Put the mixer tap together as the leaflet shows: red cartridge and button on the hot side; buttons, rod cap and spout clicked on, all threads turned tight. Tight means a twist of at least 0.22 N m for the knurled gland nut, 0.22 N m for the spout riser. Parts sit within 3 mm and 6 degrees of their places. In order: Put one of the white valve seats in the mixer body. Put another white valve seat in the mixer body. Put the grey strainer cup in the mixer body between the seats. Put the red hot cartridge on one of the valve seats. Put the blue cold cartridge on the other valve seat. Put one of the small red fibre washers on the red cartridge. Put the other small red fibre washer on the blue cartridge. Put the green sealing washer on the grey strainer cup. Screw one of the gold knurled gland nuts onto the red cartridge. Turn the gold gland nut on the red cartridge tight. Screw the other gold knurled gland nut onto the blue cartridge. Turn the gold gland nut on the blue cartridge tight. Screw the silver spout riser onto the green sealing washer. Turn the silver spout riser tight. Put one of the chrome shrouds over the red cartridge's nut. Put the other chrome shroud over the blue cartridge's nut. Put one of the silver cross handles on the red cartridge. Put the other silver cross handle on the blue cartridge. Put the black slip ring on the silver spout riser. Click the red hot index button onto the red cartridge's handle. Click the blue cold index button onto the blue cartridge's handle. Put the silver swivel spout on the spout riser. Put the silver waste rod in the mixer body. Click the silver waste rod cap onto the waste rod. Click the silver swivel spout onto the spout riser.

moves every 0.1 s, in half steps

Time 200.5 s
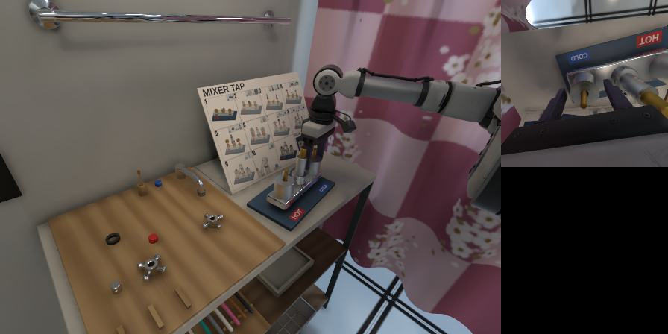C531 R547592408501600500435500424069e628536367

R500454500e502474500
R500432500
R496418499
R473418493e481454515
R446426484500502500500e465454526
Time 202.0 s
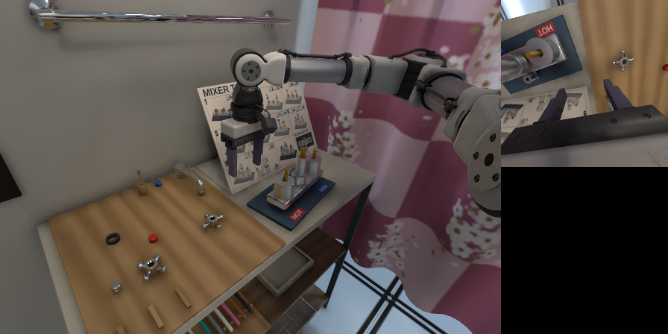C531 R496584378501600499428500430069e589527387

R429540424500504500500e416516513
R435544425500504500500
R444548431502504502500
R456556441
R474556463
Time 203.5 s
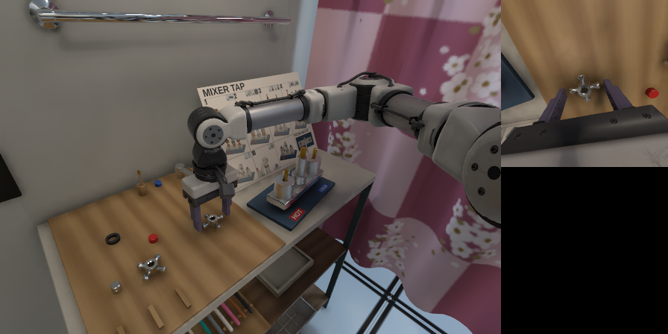C531 R480607360500600500425500433069e566539388

R500516500
R500506500
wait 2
R500500498500500500460
R500500498500500500460
R500500500500500500460
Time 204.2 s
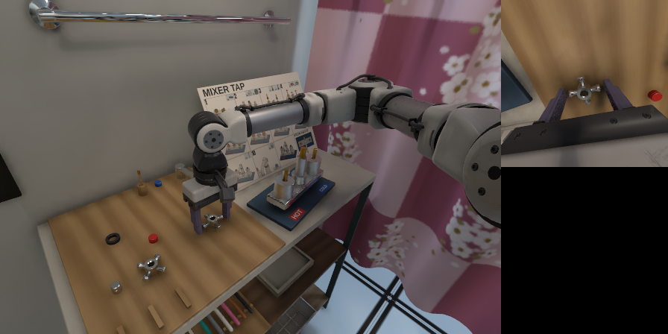C531 R480609359500600500426500433064e566540388

hold
R500500500500500500460
R500500500500500500490
R500496500500500500490
R502478500498500500490
R506456503
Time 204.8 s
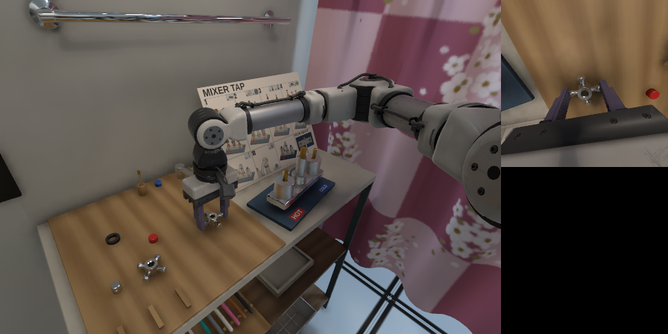C531 R481607359500600499426500433055e567540388

R519436510500498500500e524460504
R536426517500494500500
R556426527500492500500
R571434533500492500500
R581444537500492498500
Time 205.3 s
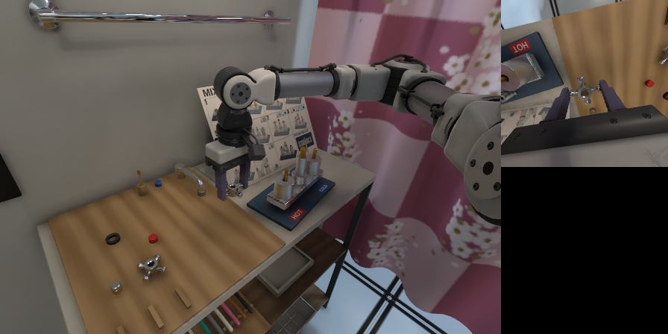C531 R494588366499600500430499429055e580530388

R585452538500492498500e592474484
R586456538500492500500e596476477
R588458539498492500500e595476471
R583464538498492500500
R573470534500494498500
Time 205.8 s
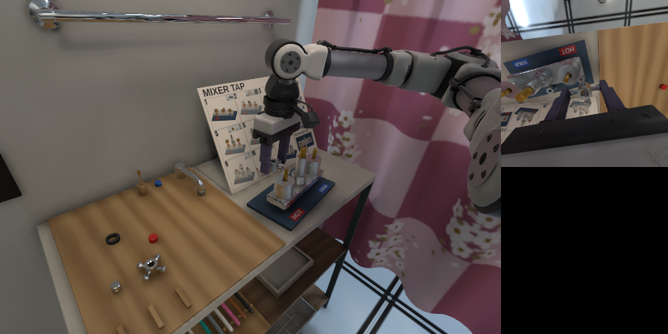C531 R517577376500600499435499424055e605525381

R555488524
R534504514
R517510507500500500500
R506506503
hold
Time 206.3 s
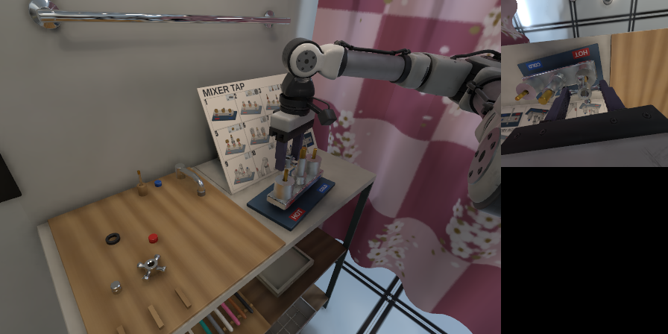C531 R523577379500600500435500424055e614526377

hold
hold
R500506498
R503514496
R502516498
R500516500
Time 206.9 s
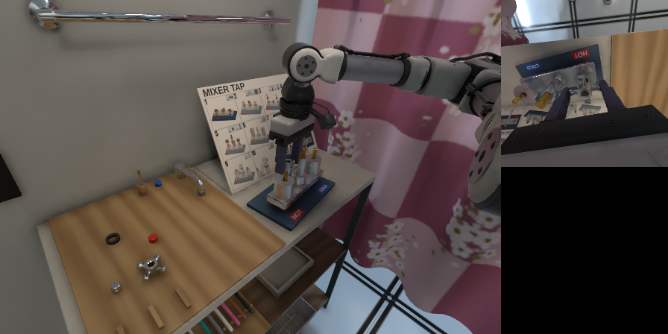C531 R523579378500600500435500424055e614527377

R500524500
R500532500e500510500
R500532500
R500524500
R500512500
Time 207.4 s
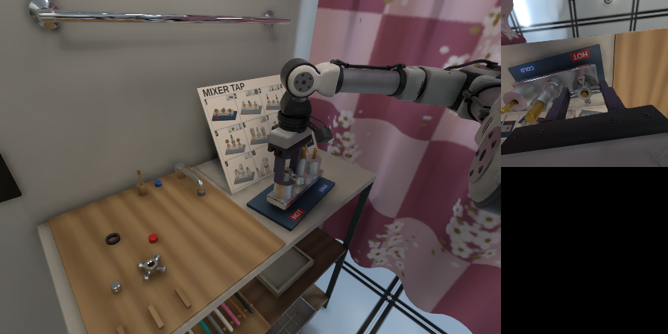C531 R523587378500600500435500424055e614530377

R500504500
hold
hold
R500500500500500500515
hold
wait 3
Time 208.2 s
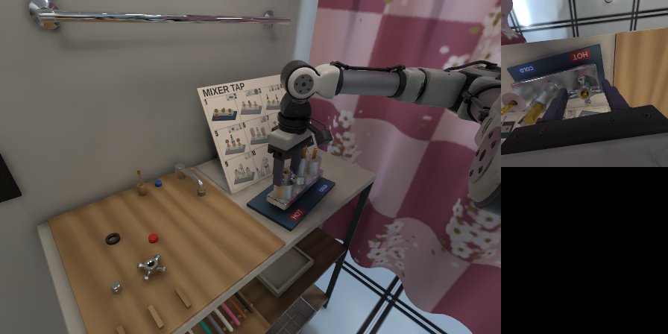C531 R523587378500600500435500424070e614530377

hold
R500488500
R500466500
R487452492500498500500
R464450473500496500500
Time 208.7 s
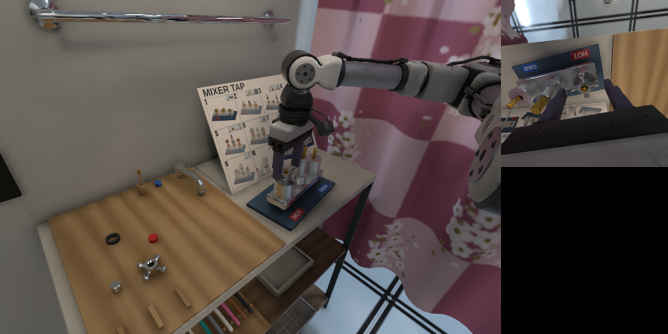C531 R523581378500600500436500423070e613528378

R441466457500490500500e436474529
R425494445500486500500e417484533
R416514438498482500500e400500534
R412522435498480500500e393508531
R412524435500478500500e390508524
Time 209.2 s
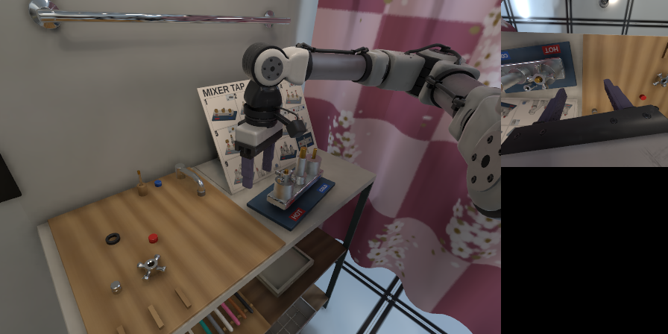C531 R503579363501600499447500415070e591525386

R414526435500478500500e387508516
R414524437500478502500
R414524437500478502500
R414524435500478500500
R414524435500478500500e385512485
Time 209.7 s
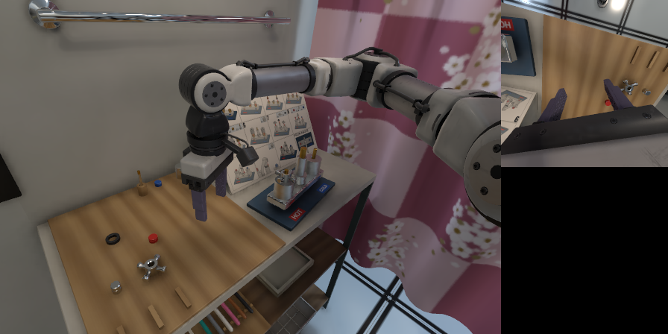C531 R482585348501600500463500407070e560528388

R414524435500478502500e392506480
R414528437500480502500
R421536441500482502500
R432548449500486500500
R454554465500490500500
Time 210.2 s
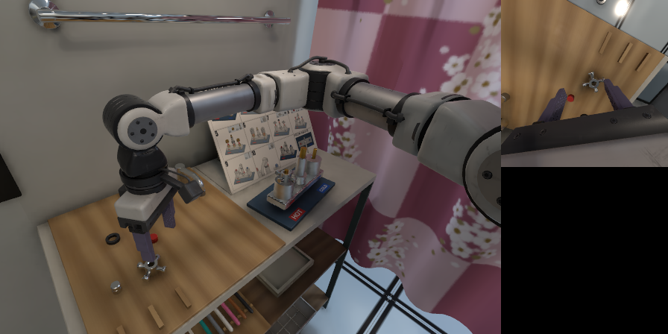C531 R458595330501600500482500402070e533533380

R475550481500496502500e476520487
R491536494
hold
hold
hold
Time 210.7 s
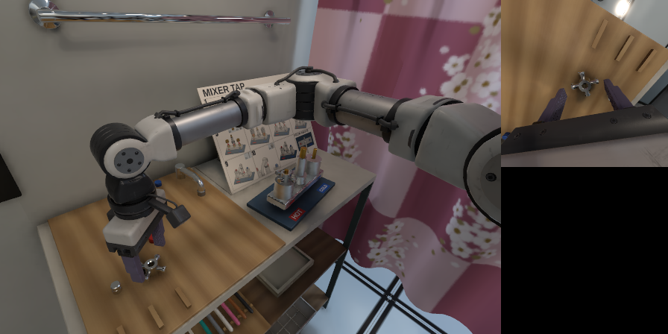C531 R455603327500600500483500401070e530536378

hold
R500512500
R500526498500498500500
R501530496
R500524498
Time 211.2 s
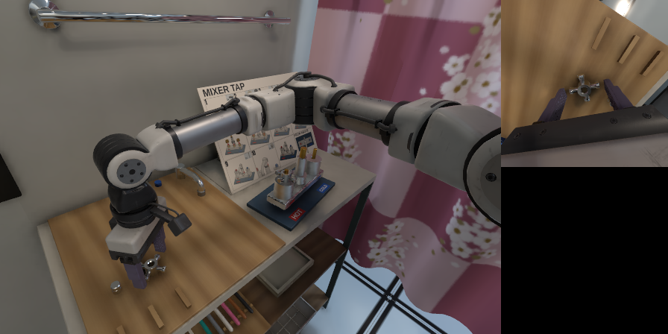C531 R455607327500600500484500401070e530539378

R500516500
R500506500
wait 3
R500500500500500500460
R500500500500500500460
R500500500500500500460
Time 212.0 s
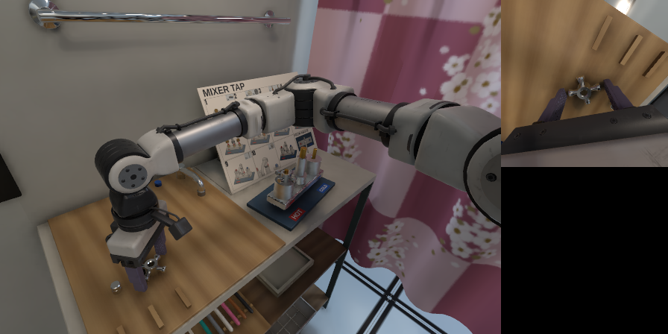C531 R455609327500600500484500401070e530540378

hold
R500500500500500500460
R500500500500500500490
R500496500500500500490
R502478502500500500490
R505456505
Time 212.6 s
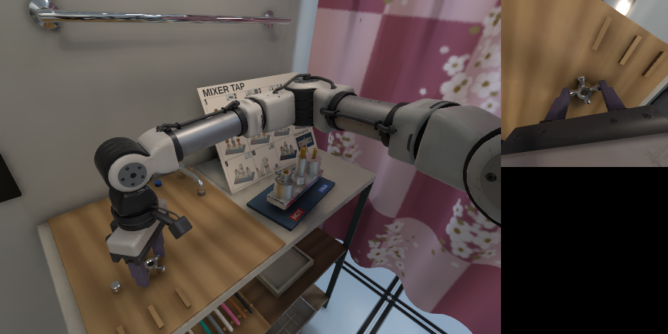C531 R455608327500600500484500401055e530539378

R517436515500502500500e522464514
R531424528500506500500e539458521
R547428543500510500500e558458527
R561442554500510498500e576468530
R572456562500512498500e588478530
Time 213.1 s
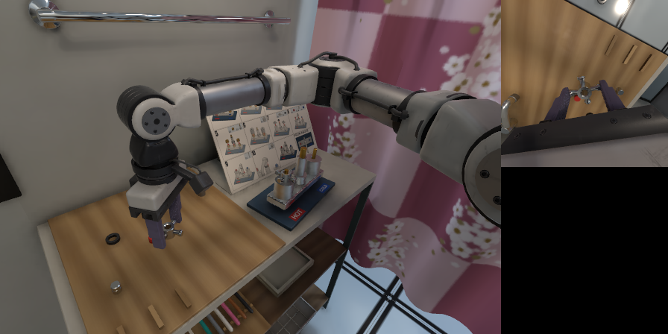C531 R465590336500600500479500402055e542530384

R577466565500514500500
R577474567500514500500
R577476567498514498500e601486513
R577476569500514498500e604482507
R579476567500514500500e602484498
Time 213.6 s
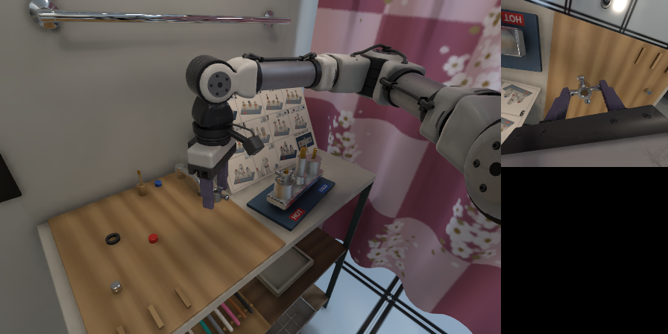C531 R484583352500600499468499405055e570526388

R579476567500514500500e605486493
R577476567500514498500
R577476569500514498500
R577476569500516500500
R579476567500516500500e591490472
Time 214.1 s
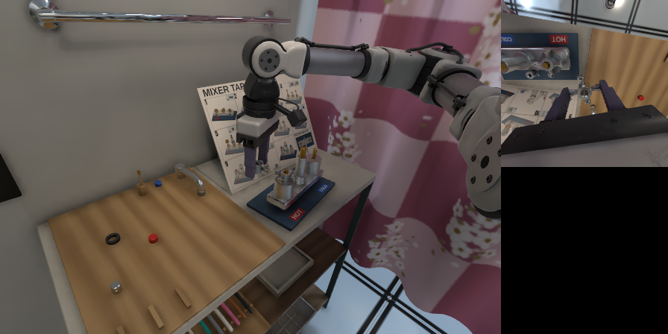C531 R507576372500600500454500411055e597524384

R577476567500514500500
R577476567500514498500
R577476567500514498500
R579476569500514500500e563492465
R579478569500514500500e559490464
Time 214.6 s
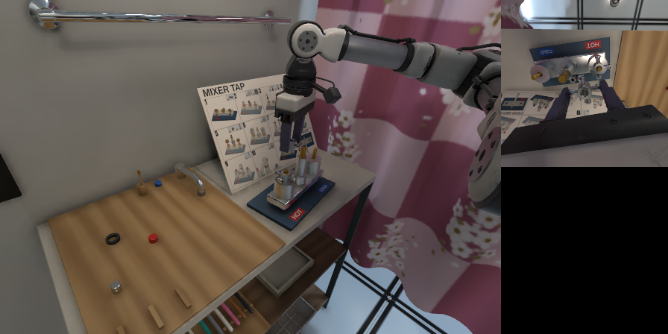C531 R525570388500600499444500417055e617523375

R579484569500512500500e551498467
R576496565500510500500e544506470
R565520557500508498500e535514476
R551542544500506498500e528520481
R530548526
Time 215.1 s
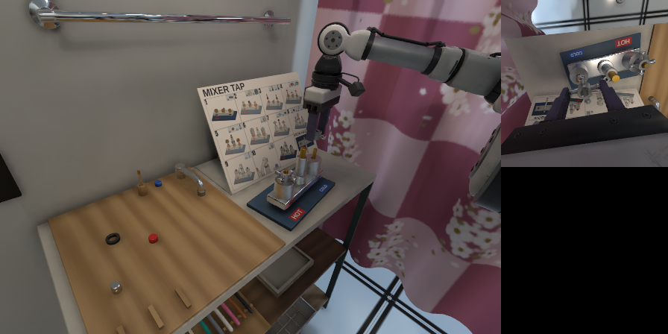C531 R546572406500600499436499423055e627525368

R512540510
R502524502
R500510500
hold
hold
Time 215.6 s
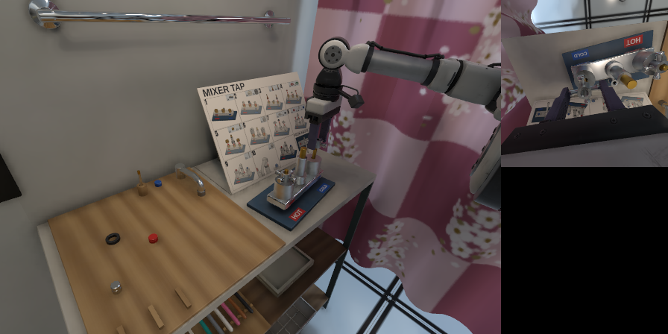C531 R548578408500600499436500424055e628528367

hold
R498504502500506500500
R497510504500512500500
R498514502
R500516500
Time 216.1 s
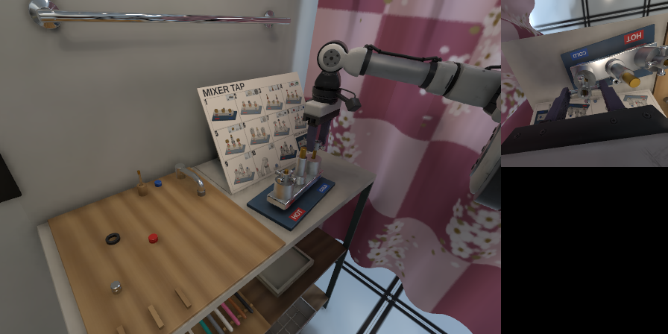C531 R547580408500600499432500427055e628529368

R500524500
R498534500
R498532500
R500524500
R500512500
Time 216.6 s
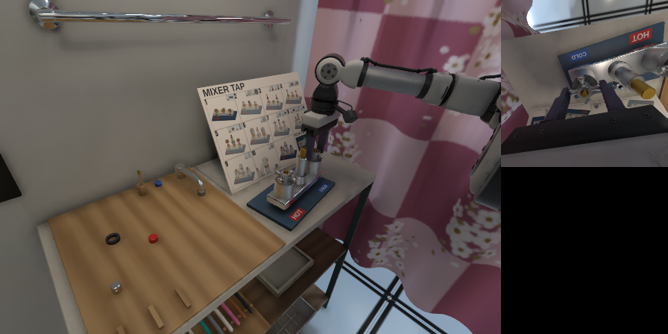C531 R547587408500600499432500427055e628533367

hold
hold
R498502500500500500510
R498502500500500500509
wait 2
R500488500e504486499
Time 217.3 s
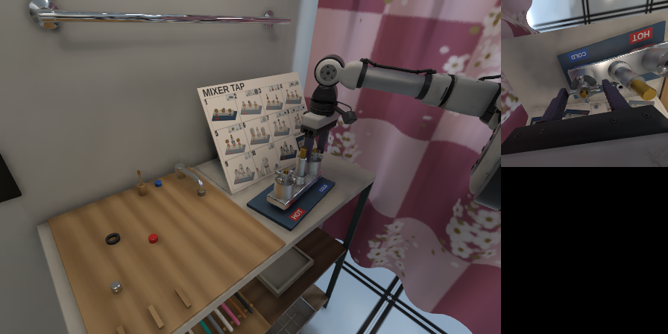C531 R547587408500600499432500427064e628534367

R502466500
R494442497
R481422492
R459430478
R431454465e460470529
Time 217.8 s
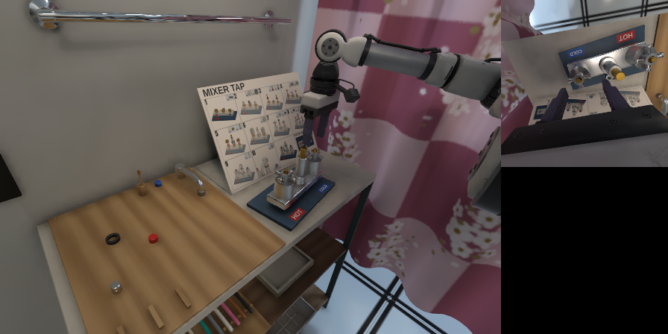C531 R543572406500600500432500427064e625526370

R413482455e442478538
R405502450e438490539
R406514448500498500500e428498540
R405516450e422502538
R405518450e418506536
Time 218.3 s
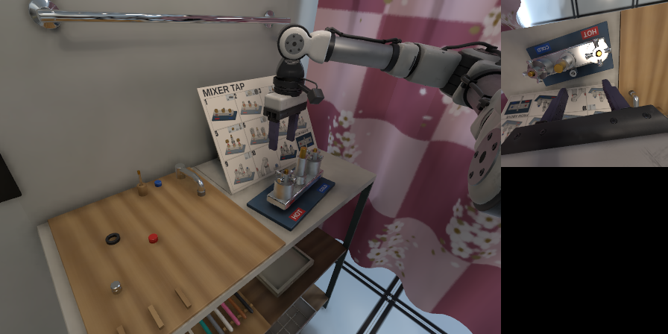C531 R521572394501600500432500426064e608523380

R404518450e413506533
R405520452500498500500e411506528
R405518452e406502523
R405518450e407502518
R405518450500498502500e402506512
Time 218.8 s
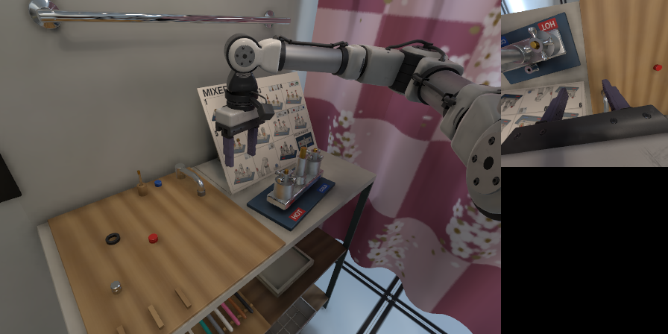C531 R493577380501600499433500426064e583524387

R405518450e403506507
R405518450502498500500
R405520450
R405516450500498502500
R405520450500498502500e400506482
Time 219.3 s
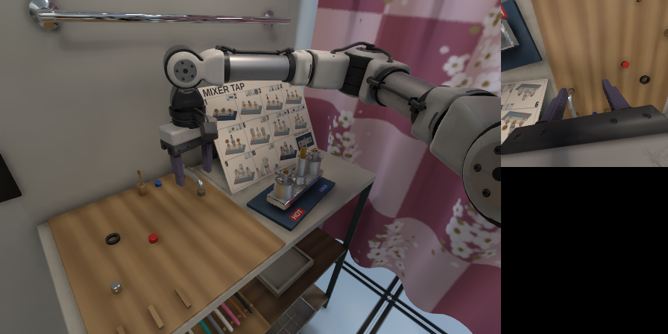C531 R467582366501600499434500425064e556526387

R405520450
R405520450
R405520450500498500500e407510465
R409528451e408510459
R413538453e413516453
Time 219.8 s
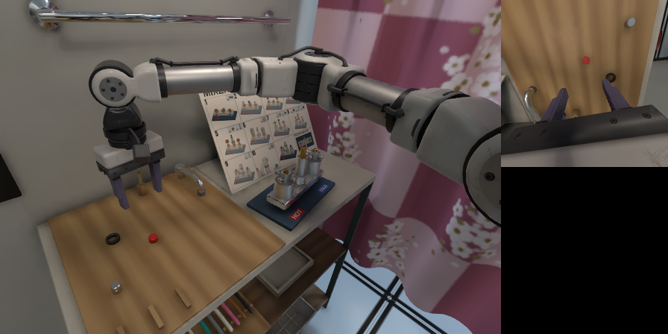C531 R442588353501600499435500424064e529528378

R424552460
R440566471
R463568481
R483558491502498502500
R494538499
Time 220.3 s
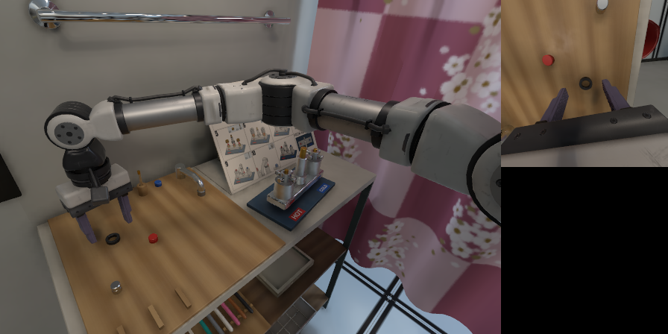C531 R429603345501600500436500424064e516537369

R500516502
hold
hold
hold
R498516500500500500478
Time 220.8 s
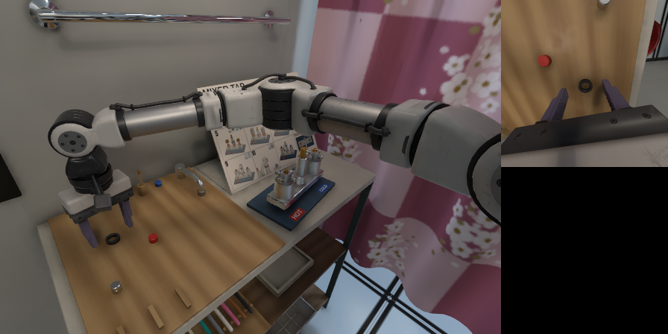C531 R429605345500600500436500423064e516538369

R494528499e497506495
R496522499
R498506500
hold
hold
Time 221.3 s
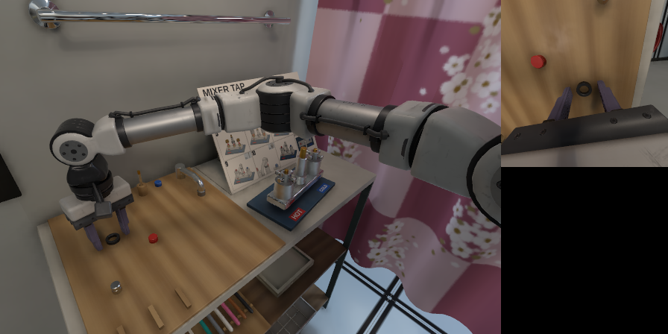C531 R428609345500600500436500423042e515539369

hold
hold
R500500500500500500460
R500500500500500500460
R500500500500500500471
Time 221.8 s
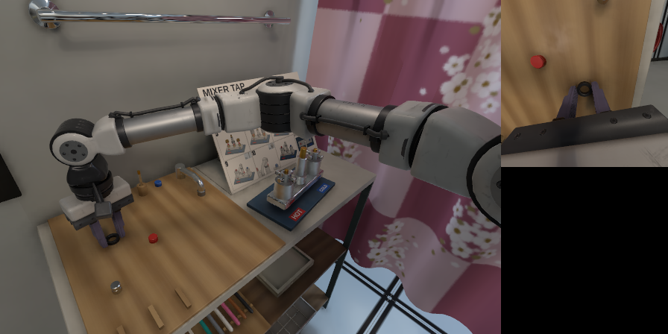C531 R428609345500600500436500423027e515539369

hold
R500488500
R502468502
R513444506
R528428513
R549426523e546462535
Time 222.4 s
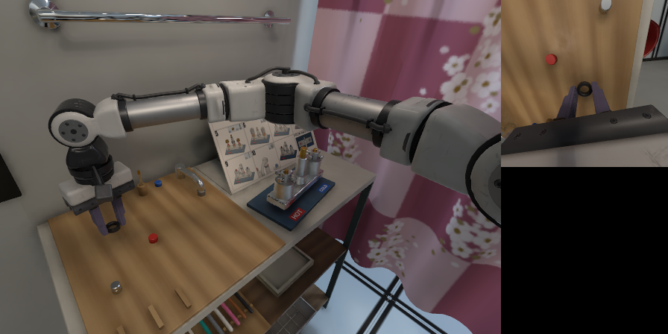C531 R431598347500600500436500423026e518535372

R570436531
R585450538e581470547
R592464541e587480547
R594472544e594484540
R596476542e595486534
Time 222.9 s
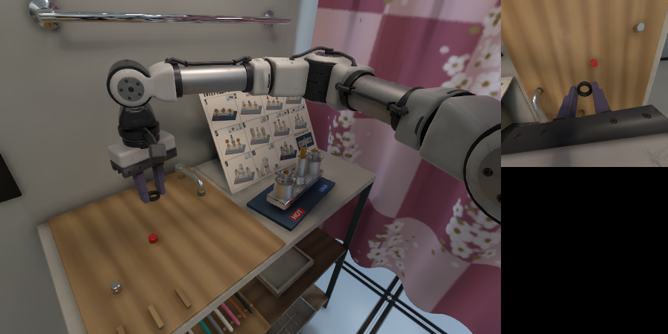C531 R450586355500600500436500423026e540528383

R596478542498500500500e600490529
R596476544e604490523
R596476544e601488515
R596478542e602486509
R596478542e603490503
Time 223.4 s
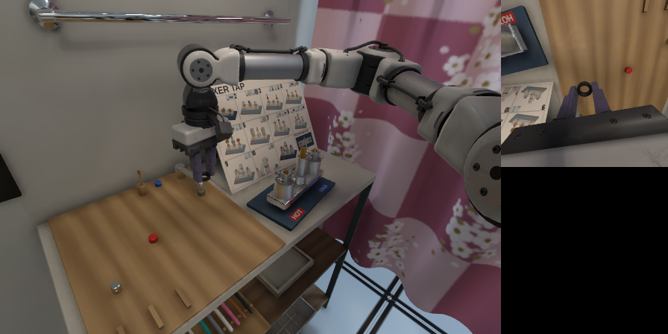C531 R478580368500600500436500423026e567525388

R596474544e602488496
R596478542e603492491
R596478542
R596476544
R594478544
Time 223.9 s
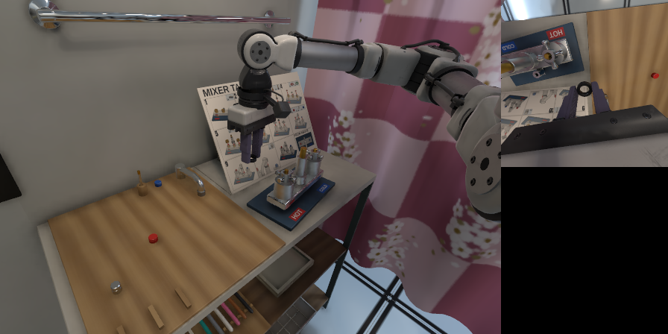C531 R504574379500600500436500423026e595523385

R594478542e593494468
R596478542e588492463
R592480541e585496461
R586486538e572498460
R570496531
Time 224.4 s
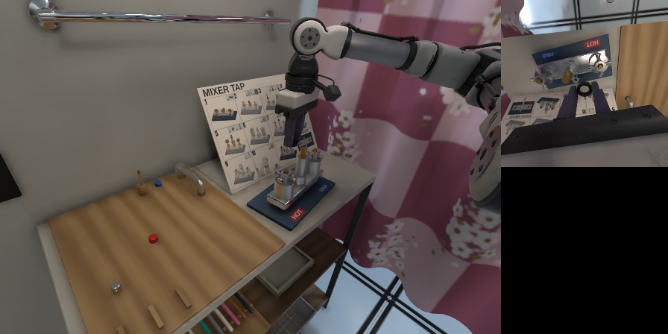C531 R529568390500600500436500423026e617522375

R547508521
R524512511
R509510506
hold
R498502500
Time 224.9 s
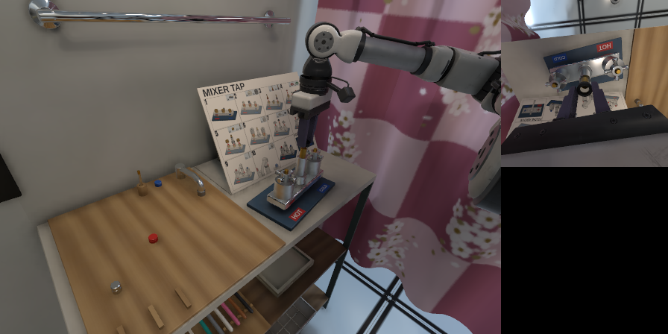C531 R535570393501600500436500423026e623524372

hold
hold
hold
R500506498
R502512498
R502514500
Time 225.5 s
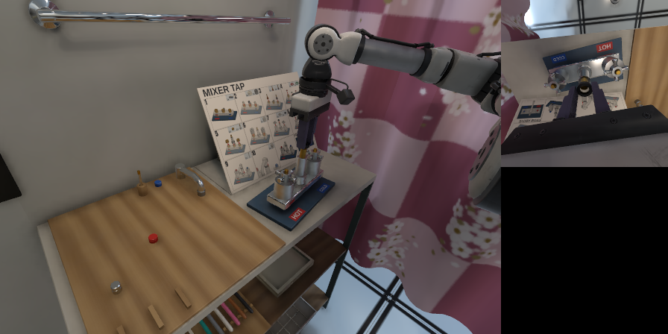C531 R535572393500600500436500423026e623525372

R500516500
R500524500
R500530500
R500526500
R500520498
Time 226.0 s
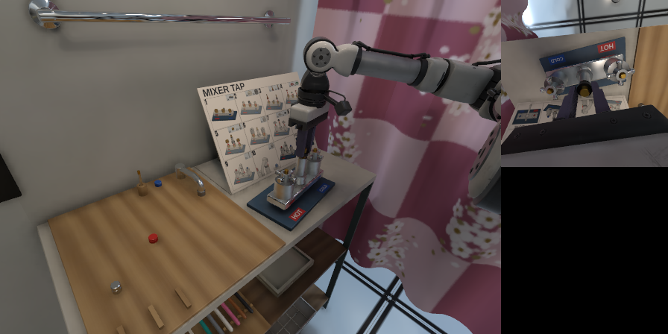C531 R535578393501600500436500423026e623528372

R500512498
R500504500
hold
hold
R500502500500500500524
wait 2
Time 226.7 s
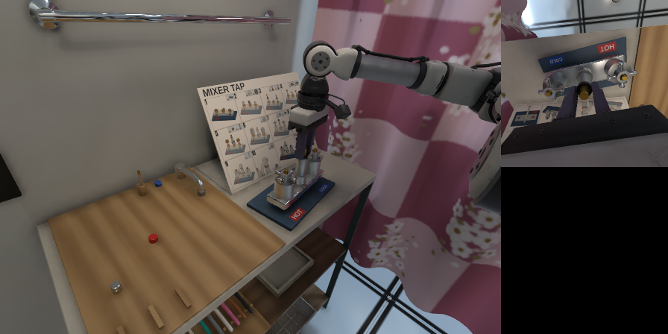C531 R535579393501600500436500423033e623529371

hold
hold
hold
R498506500
R498516500
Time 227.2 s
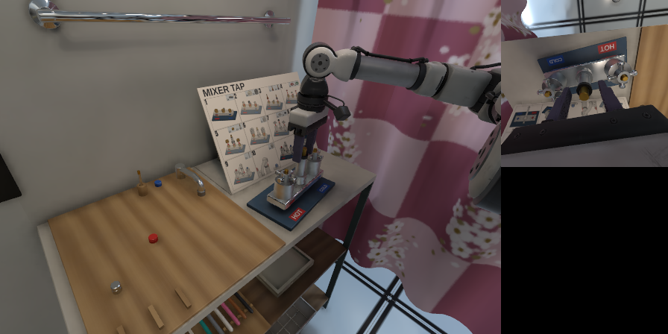C531 R535580393500600500436500423050e623530372

R500530500e502508498
R500540500
R500544500
R498544500
R500538500
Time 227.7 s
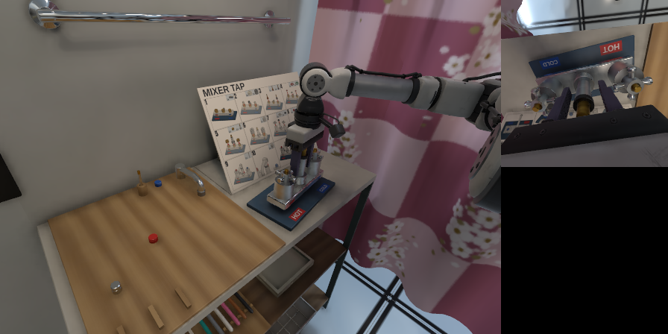C531 R535591393501600500436500423050e623534371

R500530500
R500520500
hold
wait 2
R500500500500500500460
R500500500500500500460
